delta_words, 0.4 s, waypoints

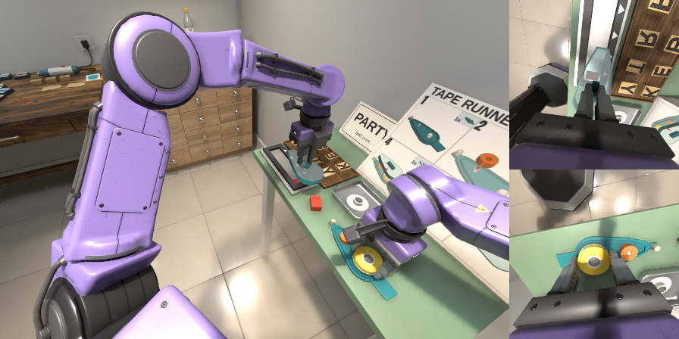R 247 457 203, 0 100 0, -41 0 91, 56. L 140 398 450, 0 100 0, 92 0 40, 11. Base. Camera 491, 0 69 72, 100 0 0

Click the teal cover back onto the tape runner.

R down 12 tipaway 0 close 10 L right 0 ccw 1 close 11 B501500500
